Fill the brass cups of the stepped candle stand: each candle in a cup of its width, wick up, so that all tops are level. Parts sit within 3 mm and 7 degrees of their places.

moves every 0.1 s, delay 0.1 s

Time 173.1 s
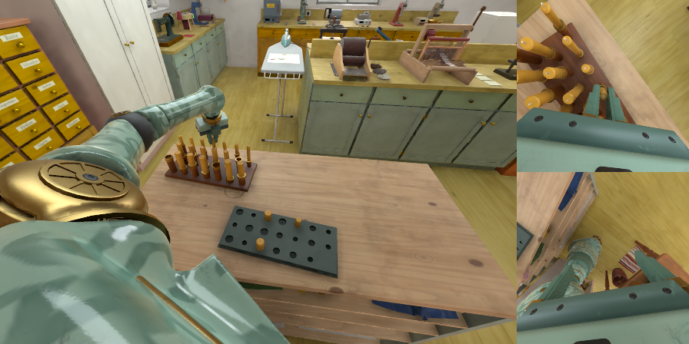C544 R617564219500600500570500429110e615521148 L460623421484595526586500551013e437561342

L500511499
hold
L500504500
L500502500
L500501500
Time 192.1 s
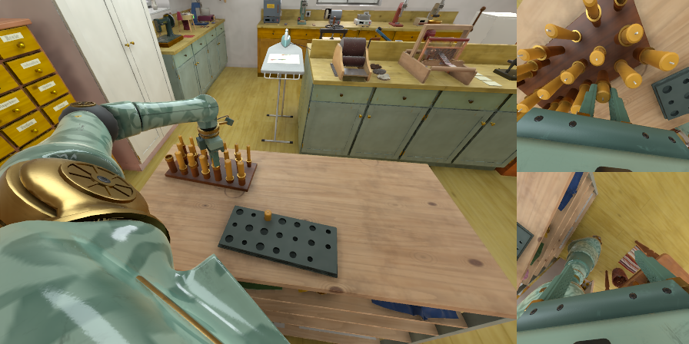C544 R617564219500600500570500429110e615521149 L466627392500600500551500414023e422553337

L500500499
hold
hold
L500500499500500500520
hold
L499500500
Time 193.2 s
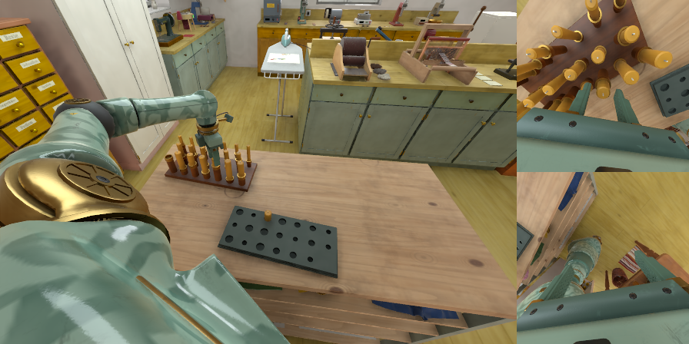C544 R617564219500600500570500429110e615521148 L466622391500600500551500414043e421551336

L509474491500500499500
L519487482500500498500
L527499474501500498500
L534509468502500497500
L538514464502501497500
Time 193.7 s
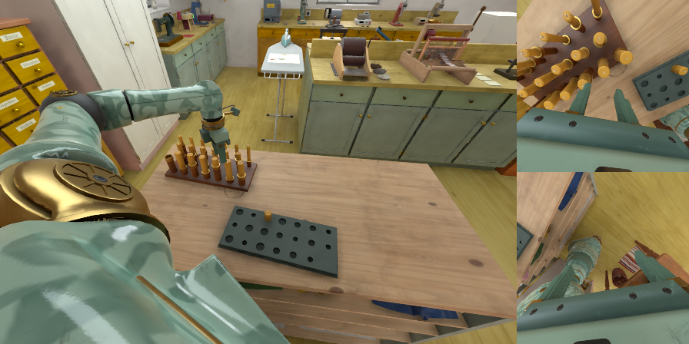C544 R617564219500600500570500429110e615521148 L475615382502600502551500414043e419547336

L538514464501501497500
L538515463501500496500
L538515464501500496500
L538514464501501497500
L538514464502501497500
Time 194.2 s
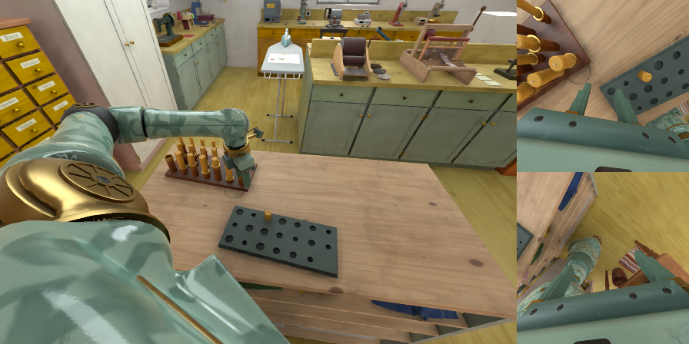C544 R617564219500600500570500429110e615521148 L496623363508600505550500413043e423554337

L537515464502500497500
L535515466501500497500
L527516473501501497500
L516517484
L507515492
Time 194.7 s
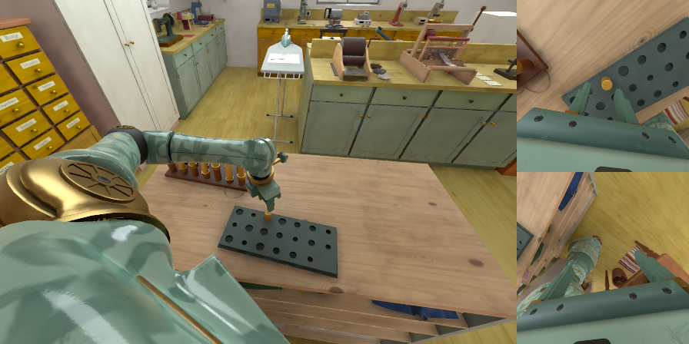C544 R617564219500600500570500429110e615521148 L513631346513599508549500413043e433567338

L502511497
L500505500
L500502500
hold
hold
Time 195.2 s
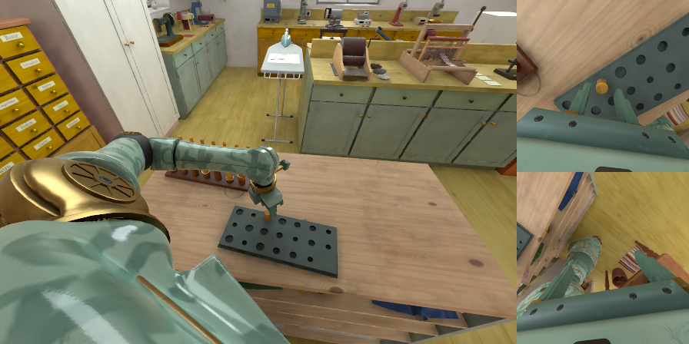C544 R617564219500600500570500429110e615521148 L515635345513599508549500413043e435570338

hold
L499506500
L499513500
L499518500
L499519500
L499514499
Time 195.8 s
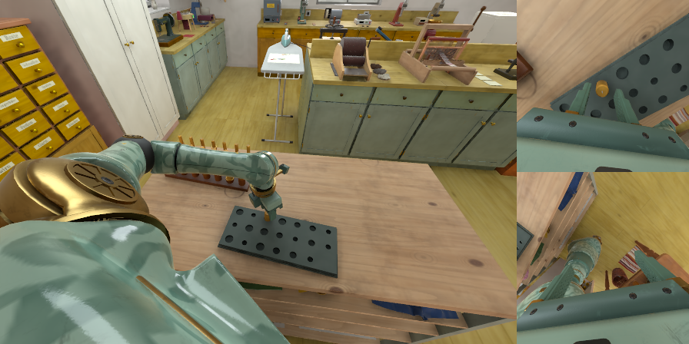C544 R617564219500600500570500429110e615521148 L515640345513599508549500413043e436573337

L500507499
L500502500
hold
hold
L500500500500500500460
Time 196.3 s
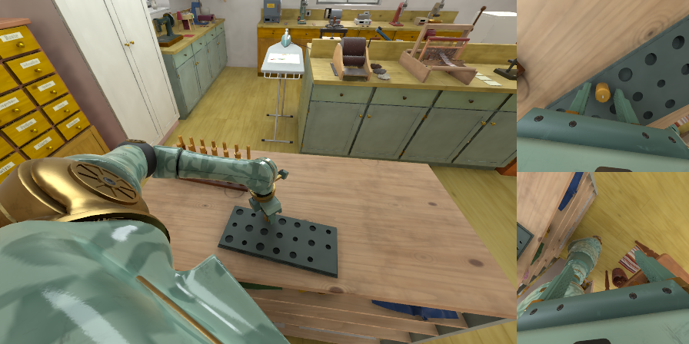C544 R617564219500600500570500429110e615521148 L514644345513599508549500413043e436574336

L500500500500500500460
L500499500500500500475
hold
L500498500
L500489500
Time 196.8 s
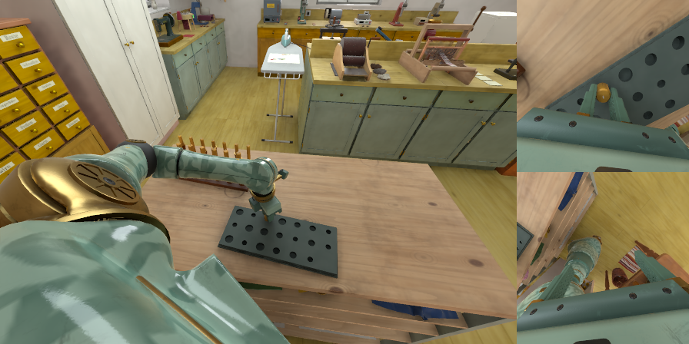C544 R617564219500600500570500429110e615521148 L515644345513599507549500413023e436574336

L498478501500498500500
L491471505500492500500
L481468511500485500500
L470470518500482500500
L461475523500482500500
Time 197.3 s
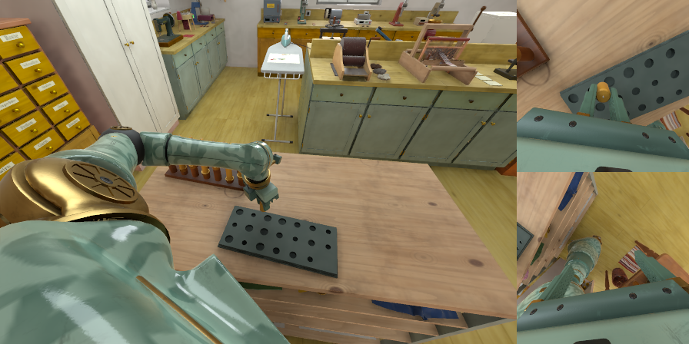C544 R617564219500600500570500429110e615521148 L509631348512599510562500421023e432567338

L457480526500482500500
L455483527500481500500
L455485528500481500500
L455486527500482500500
L455486527500482500500
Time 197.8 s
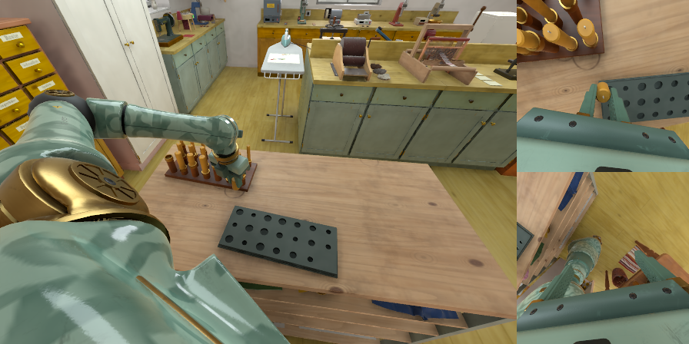C544 R617564219500600500570500429110e615521148 L485622362508599513585500448023e416546334

L454486528500481501500
L454487528500481501500
L455487527500482500500
L454486527501482500500
L454486527501481500500e494486491
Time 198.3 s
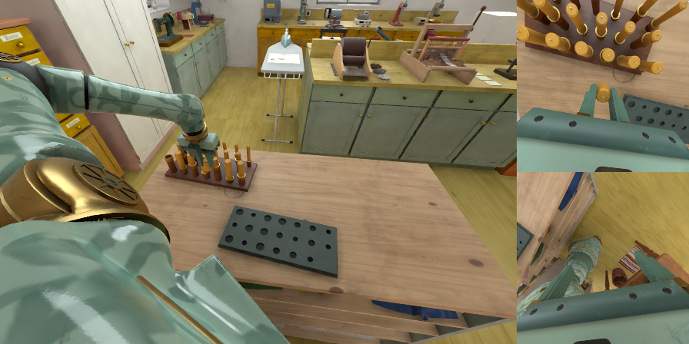C544 R617564219500600500570500429110e615521148 L460615378503599515598500481023e410530327

L454487527500481501500e495493493
L455488527500482501500
L454489527500482500500
L453491527500481500500
L453498527501481500500
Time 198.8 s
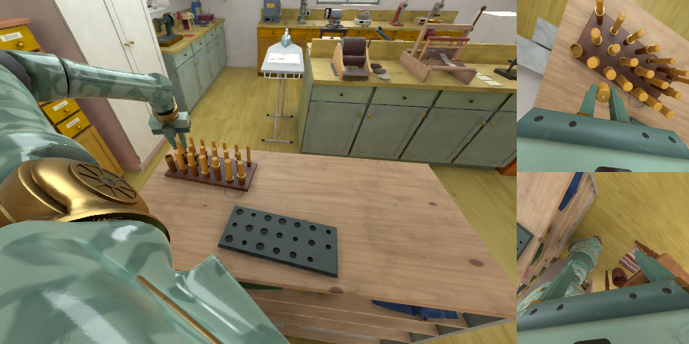C544 R617563219500600500570500429110e615521148 L435608393498599515599500516023e407525324

L457506525501482501500
L467517519500481501500
L478526512500482501500
L489526506501488501500
L497520502501494500500
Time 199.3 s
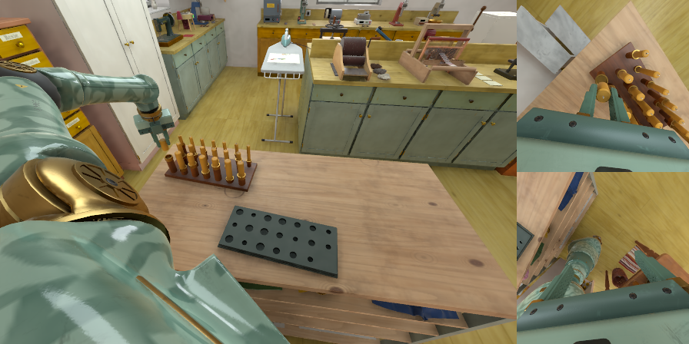C544 R617563219500600500570500429110e615521148 L418616403493599513588500548023e410534329

L501513499
L501507499500499500500
hold
L500501500
hold
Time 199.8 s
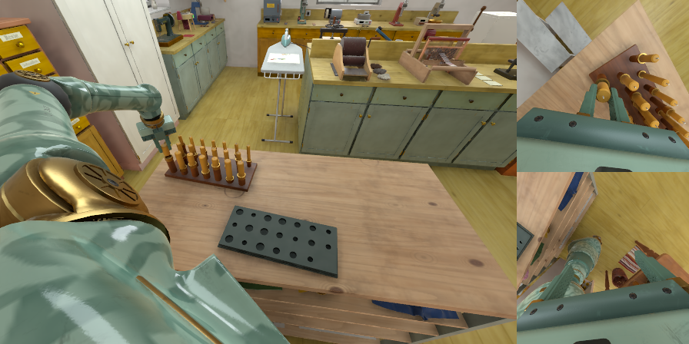C544 R617563219500600500570500429110e615521148 L417621403492599513586500551023e412537330

hold
hold
L501501500
L501504500
L500507500
L499509499
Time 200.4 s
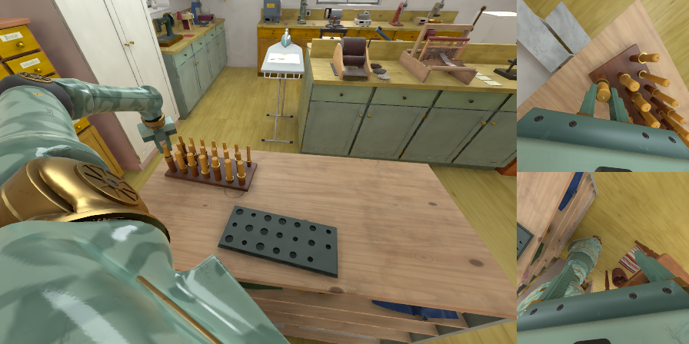C544 R617563219500600500570500429110e615521148 L418622403492599513586500551023e412538330

L499512500
L500514500
L501511499
hold
L500503500
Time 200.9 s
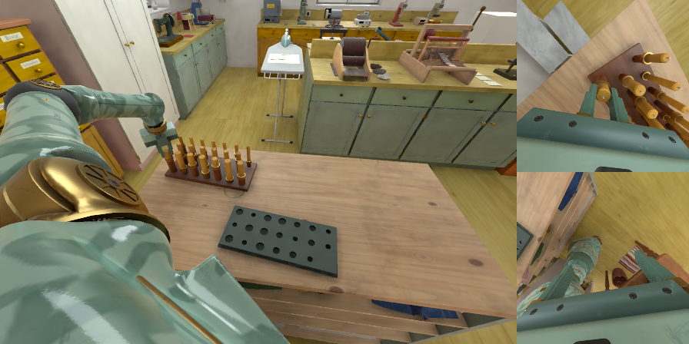C544 R617564219500600500570500429110e615521148 L417627404492599514586500551023e413541332

L500500500
hold
hold
hold
L500499499500500500520
hold
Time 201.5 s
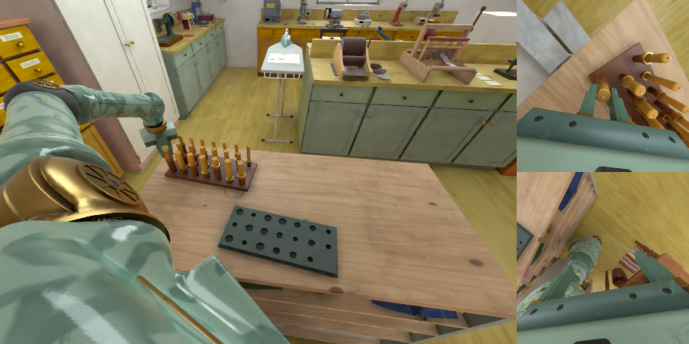C544 R617563219500600500570500429110e615521148 L417627403492599513586500551023e413541331

hold
L500500500
L500494500
L501483500
L501470500
L501460499
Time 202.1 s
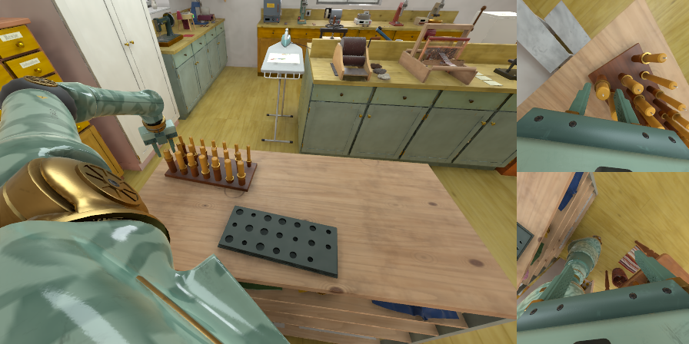C544 R617563219500600500570500429110e615521148 L418624403492599513586500551043e412539331

L505458499
L512463498
L521472497
L528480496
L537488495
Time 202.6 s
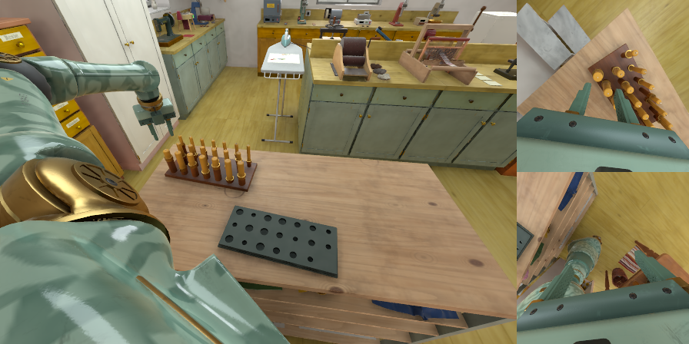C544 R617563219500600500570500429110e615521148 L423604402492599513586500551043e410530328

L545494494
L551498493499500499500
L554498492
L554498492
L555499492e520532515
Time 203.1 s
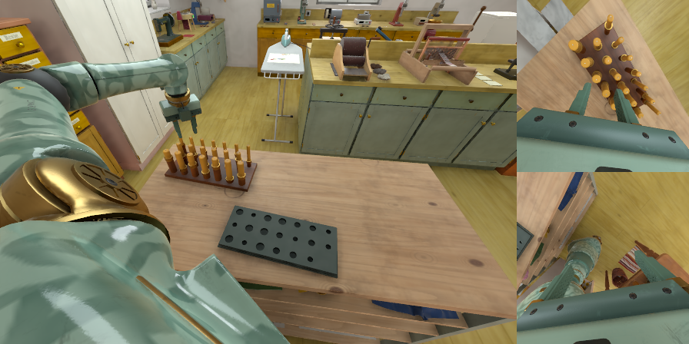C544 R617563219500600500570500429110e615521148 L447600399492599513586500551043e413537331

L556499492
L556498493
L555499492
L555499492499500500500
L554499492
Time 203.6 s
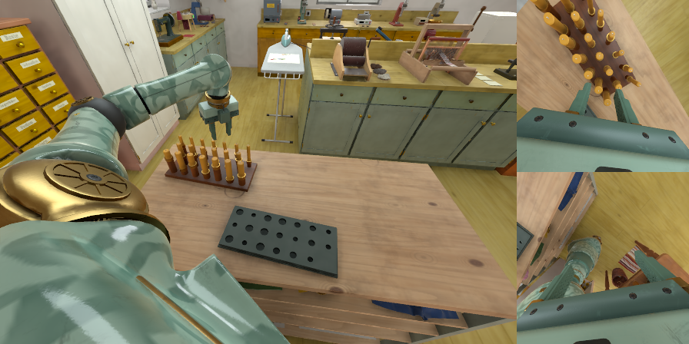C544 R617564219500600500570500429110e615521148 L478599395492599513586500551043e428553340

L553499492
L546498493
L534498495
L522499496
L511500498
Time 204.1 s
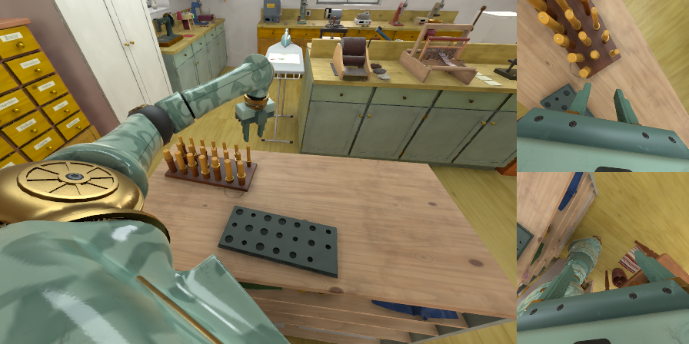C544 R617564219500600500570500429110e615521148 L503598392492599513586501551043e448559346

L505500499
hold
hold
hold
hold
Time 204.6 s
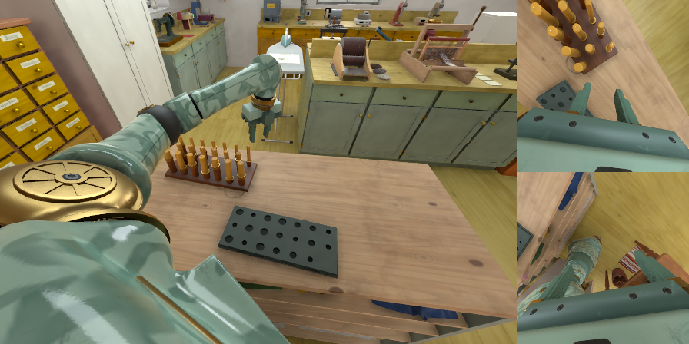C544 R617564219500600500570500429110e615521148 L507598391492599513586500551043e451559346

hold
hold
hold
L499500500
hold
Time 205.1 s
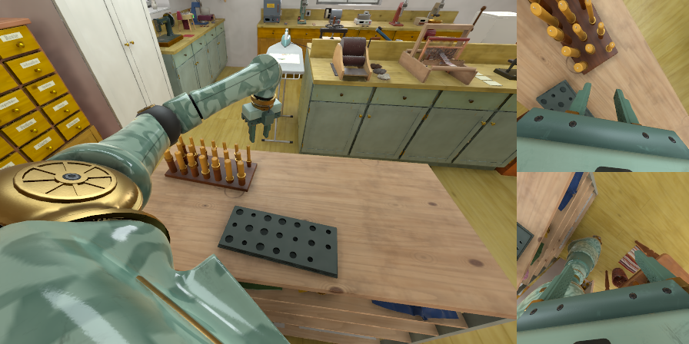C544 R617564219500600500570500429110e615521148 L507598391492599513586500551043e451559346

done
